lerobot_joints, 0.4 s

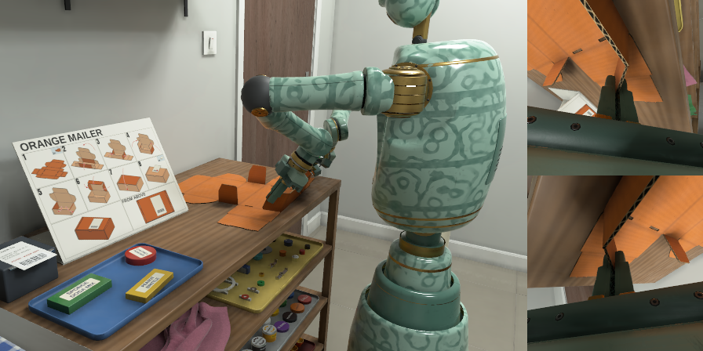R joints 82 32 -112 125 67 -113 4, 428 -147 58, 54 -17 -82, 62 75 25, 3. L joints 97 23 -128 126 70 -103 19, 419 142 59, 54 19 -82, -67 69 -27, 3. Torso joints 307. Base. Camera -98 1323 535, 40 -87 -30, -90 -43 3
{"right_j1.pos": 82.3, "right_j2.pos": 32.2, "right_j3.pos": -111.7, "right_j4.pos": 125.3, "right_j5.pos": 66.9, "right_j6.pos": -112.5, "right_j7.pos": 4.2, "right_grip.pos": 2, "left_j1.pos": 97.3, "left_j2.pos": 22.6, "left_j3.pos": -127.9, "left_j4.pos": 126.0, "left_j5.pos": 70.5, "left_j6.pos": -102.8, "left_j7.pos": 19.2, "left_grip.pos": 2, "t1.pos": 307.3, "forward.pos": 0.0, "left.pos": 0.0, "turn_left.pos": 0.0}

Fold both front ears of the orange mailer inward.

{"right_j1.pos": 87.0, "right_j2.pos": 31.0, "right_j3.pos": -116.8, "right_j4.pos": 125.7, "right_j5.pos": 57.6, "right_j6.pos": -101.3, "right_j7.pos": -27.5, "right_grip.pos": 4, "left_j1.pos": 95.9, "left_j2.pos": 24.1, "left_j3.pos": -127.1, "left_j4.pos": 126.9, "left_j5.pos": 59.9, "left_j6.pos": -98.9, "left_j7.pos": -13.1, "left_grip.pos": 4, "t1.pos": 306.3, "forward.pos": 0.1, "left.pos": -0.1, "turn_left.pos": 0.0}
